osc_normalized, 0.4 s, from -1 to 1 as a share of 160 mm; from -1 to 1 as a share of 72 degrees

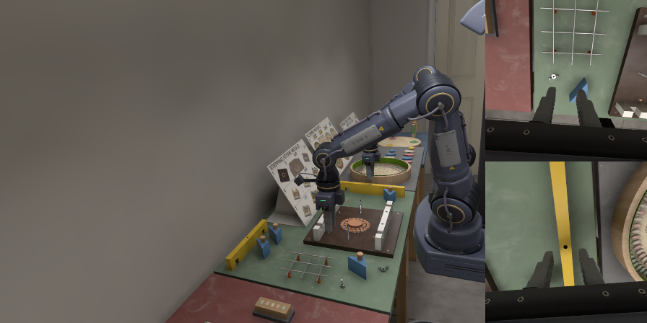R 392 -352 915, 0 0 -100, -7 -100 0, 36. L 392 327 1017, 0 0 -100, 0 -100 0, 29. Base. Camera 100 1275 1564, 49 -82 -30, -87 -48 -13

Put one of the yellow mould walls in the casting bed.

[-0.001, 0.008, -0.171, 0.000, 0.000, 0.000, 0.34, 0.000, 0.000, 0.000, 0.000, 0.000, 0.000, 0.47, 0.000, 0.000, 0.000]
